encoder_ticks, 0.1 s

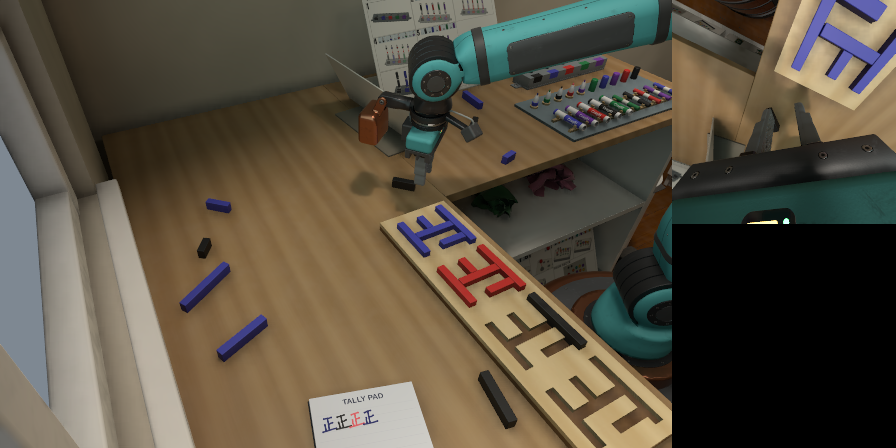R joints -36 -5 113 -7 73 21, 501 285 84, 4 -11 -99, -29 95 -11, 30. Base. Camera 92 987 644, 51 -56 -66, -74 -67 -1
1643,1992,3336,1972,2884,2284,30,0,0,2048

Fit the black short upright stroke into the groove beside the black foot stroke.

1689,2029,3320,1956,2855,2185,30,0,0,2048
